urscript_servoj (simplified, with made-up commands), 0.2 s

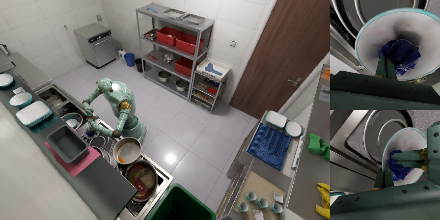R joints 67 19 -64 116 83 -116 141, 482 4 892, 37 27 -89, 32 86 40, 3. L joints 83 37 -80 109 103 -81 -18, 490 54 879, 9 -43 -90, 92 -30 24, 5. Torso joints 254. Base. Camera 620 1387 2499, -46 -46 -76, -71 70 1
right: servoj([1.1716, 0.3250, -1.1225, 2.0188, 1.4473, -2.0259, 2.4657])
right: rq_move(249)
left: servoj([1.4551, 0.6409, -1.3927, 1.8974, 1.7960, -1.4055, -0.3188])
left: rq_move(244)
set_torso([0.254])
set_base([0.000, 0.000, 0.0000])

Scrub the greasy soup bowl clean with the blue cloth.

right: servoj([1.1633, 0.3295, -1.1101, 2.0309, 1.4426, -2.0043, 2.4452])
right: rq_move(255)
left: servoj([1.4500, 0.6374, -1.3913, 1.8941, 1.7849, -1.3970, -0.3212])
left: rq_move(245)
set_base([0.000, 0.000, -0.0002])
